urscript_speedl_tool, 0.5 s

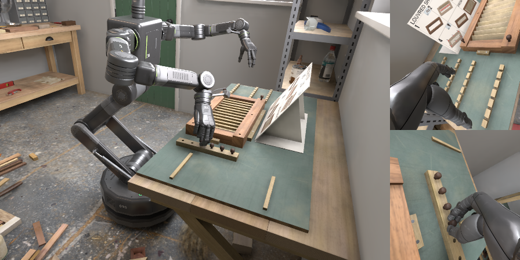R 55 502 857, -18 98 -5, 28 1 -96, 8, tips 15 34 124, 24 56 126, 6 59 125, -10 40 63, -21 39 57. L 321 369 1580, 0 100 0, -44 0 90, 96, tips 15 12 123, 24 -106 124, 6 -106 125, -10 -40 66, -22 -39 60. Base. Camera 1333, 2 47 88, 100 -5 0

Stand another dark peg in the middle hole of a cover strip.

speedl(in_tool([-0.006, -0.005, -0.088, -0.01, 0.01, -0.03]), a=5) # right
rq_move(255) # right
set_thumb([0.000, 0.000, 0.000]) # right
set_index([0.001, -0.002, -0.002]) # right
set_middle([0.000, 0.000, 0.000]) # right
set_ring([0.000, 0.000, -0.008]) # right
set_little([0.001, 0.000, -0.005]) # right
speedl(in_tool([0.000, 0.000, 0.000, 0.00, 0.00, 0.00]), a=5) # left
rq_move(0) # left
set_thumb([0.000, 0.000, 0.000]) # left
set_index([0.000, 0.000, 0.000]) # left
set_middle([0.000, 0.000, 0.000]) # left
set_ring([0.000, 0.000, 0.000]) # left
set_little([0.000, 0.000, 0.000]) # left
set_base([0.000, 0.000, 0.000])
